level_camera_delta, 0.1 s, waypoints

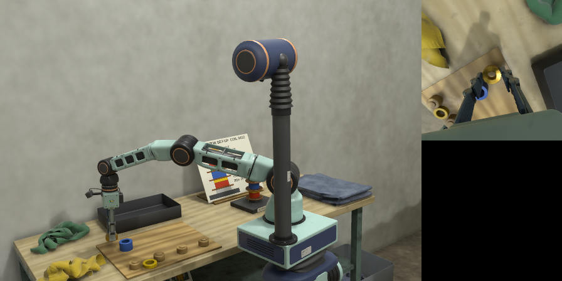R -442 748 1715, -6 100 -2, -32 0 95, 48. Base. Camera 1674, -1 22 98, 100 5 0

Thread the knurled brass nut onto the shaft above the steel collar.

R534464525500502500490 B500500500
